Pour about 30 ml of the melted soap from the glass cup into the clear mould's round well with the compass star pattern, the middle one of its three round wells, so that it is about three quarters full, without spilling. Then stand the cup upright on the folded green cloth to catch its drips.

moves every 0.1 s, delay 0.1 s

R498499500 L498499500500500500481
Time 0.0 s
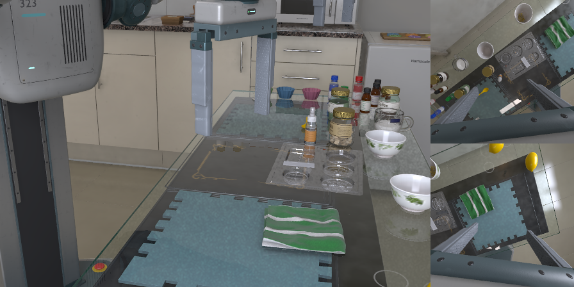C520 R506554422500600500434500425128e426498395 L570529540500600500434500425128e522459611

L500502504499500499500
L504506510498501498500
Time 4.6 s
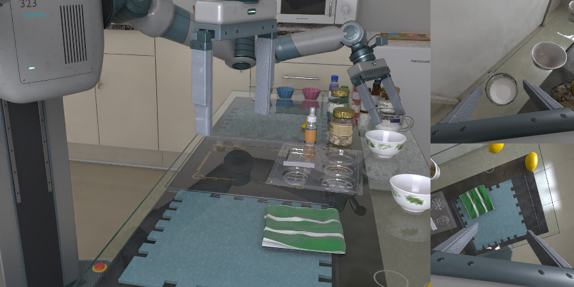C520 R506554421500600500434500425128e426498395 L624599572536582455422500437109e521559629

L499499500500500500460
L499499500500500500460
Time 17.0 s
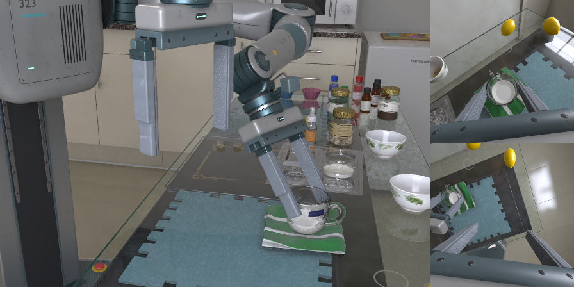C520 R489554403500600500434500425128e408500384 L541598438541582460430500429076e545531543

hold
hold
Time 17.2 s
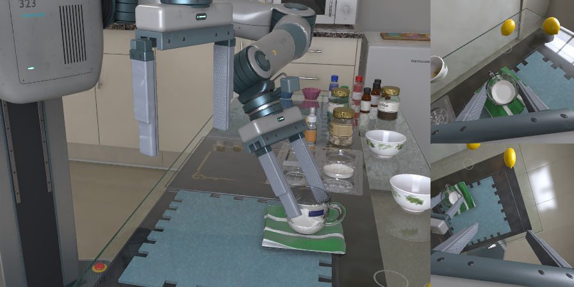C520 R490554403500600500434500425128e408500384 L541598438541582460430500429076e545531543

hold
hold
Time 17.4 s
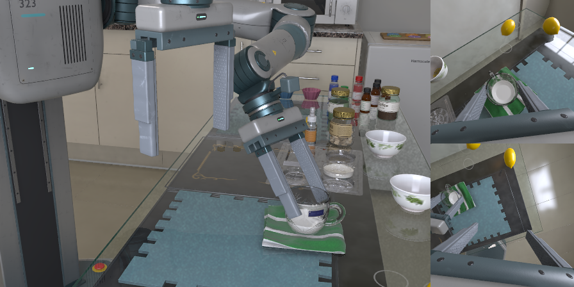C520 R490554403500600500434500425128e408500384 L541598438541582460430500429076e545531543

R498498501
hold
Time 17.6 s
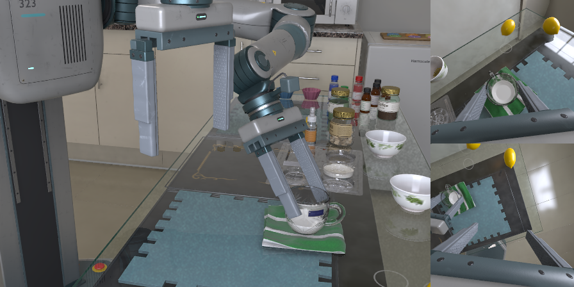C520 R489554403500600500434500425128e408500384 L541598438541582460430500429076e545531543

hold
hold
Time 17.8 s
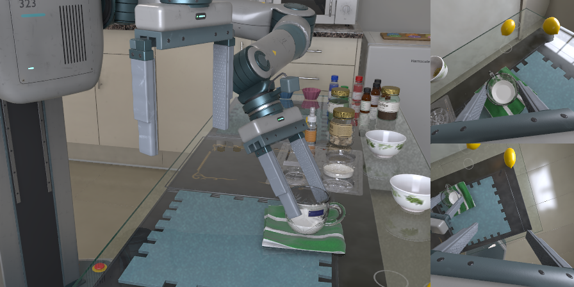C520 R489553403500600500434500425128e408500384 L541598438541582460430500429076e545531543

hold
hold
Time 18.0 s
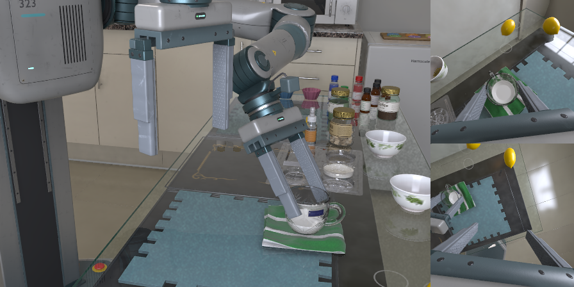C520 R489553403500600500434500425128e408500384 L541598438541582460430500429076e545531543

L499499500499500500532
hold
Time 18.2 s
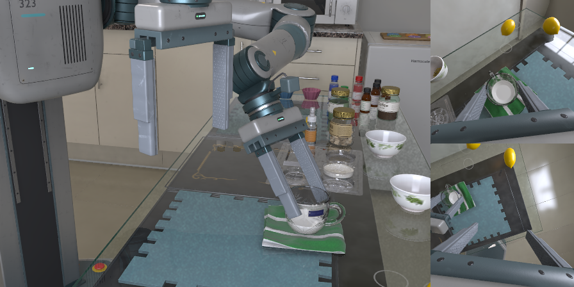C520 R489553403500600500434500425128e408500384 L541598438541582460430500429094e545531543

hold
hold
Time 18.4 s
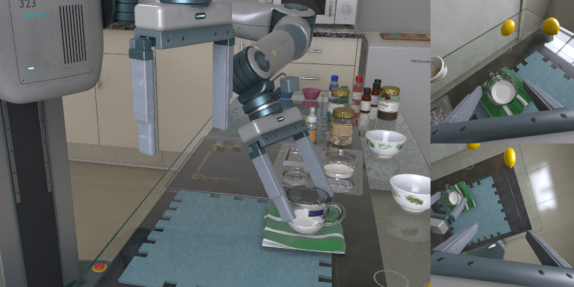C520 R489553403500600500434500425128e407500384 L541598438541582460430500429108e545531543

hold
L499495502
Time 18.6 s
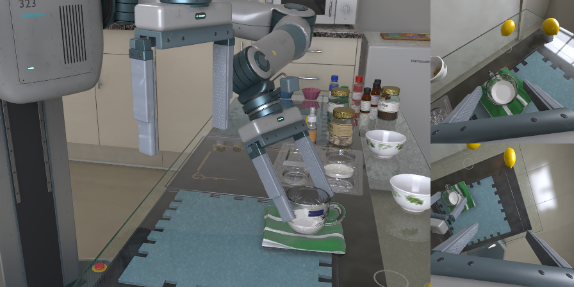C520 R489553403500600500434500425128e407500384 L541598438541582459430500429108e545531543

L497489503
L495478505
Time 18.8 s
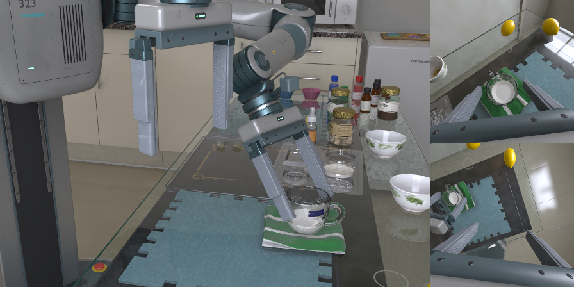C520 R489553403500600500434500425128e407500384 L541597438541582460430500429108e545531543

L492469507
L490461509
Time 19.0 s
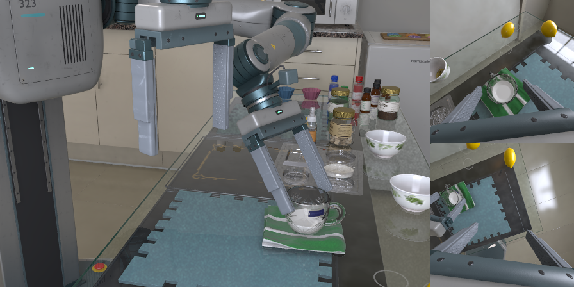C520 R489553403500600500434500425128e407500384 L540592439541582459430500429108e546528544

L489456510e502475502
L490458510e502475503
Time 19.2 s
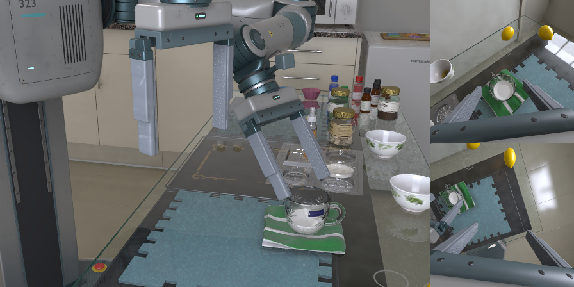C520 R489553403500600500434500425128e407500384 L539587440541582459430500429108e546527545

L491464508e501478501
R499499501 L494477506
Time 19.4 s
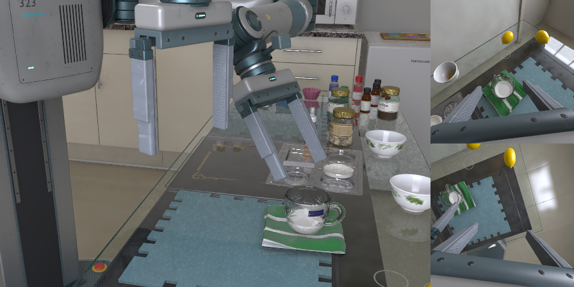C520 R489553403500600500434500425128e408499384 L537579442541582459430500429108e546522545

hold
hold
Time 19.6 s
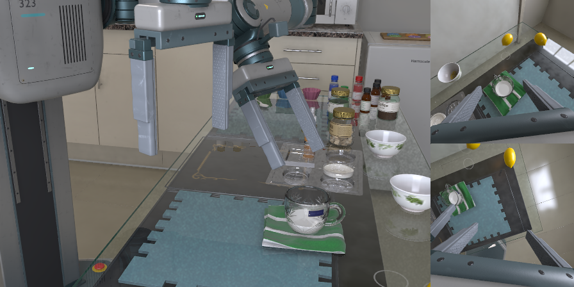C520 R489553403500600500434500425128e408500384 L536575443541582459430500429108e547518546

hold
hold
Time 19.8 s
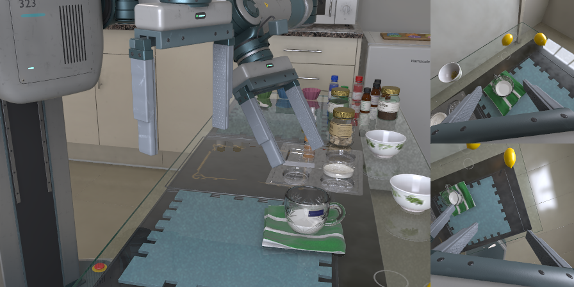C520 R489553403500600500434500425128e408500384 L536575443541582459430500429108e547518546

hold
hold
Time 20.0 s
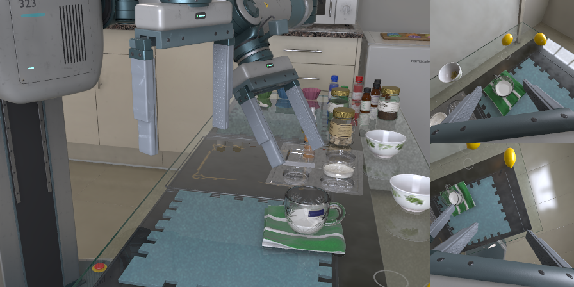C520 R489553403500600500434500425128e408500384 L536575443541582460430500429108e547518546

L500499501
hold
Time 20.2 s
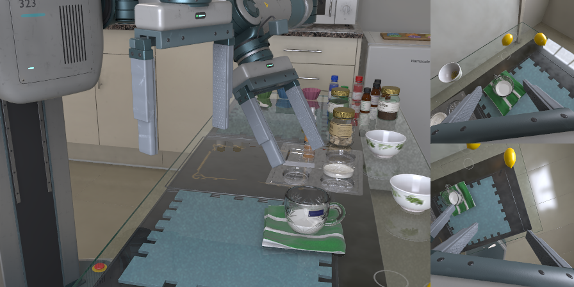C520 R489553403500600500434500425128e408500384 L536575443541582460430500429108e547518546

hold
hold
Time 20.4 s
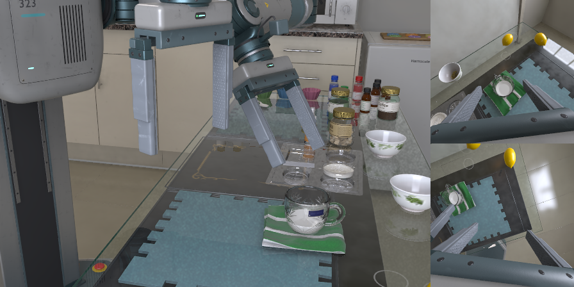C520 R489553403500600500434500425128e408500384 L536575443541582460430500429108e547518546

hold
hold
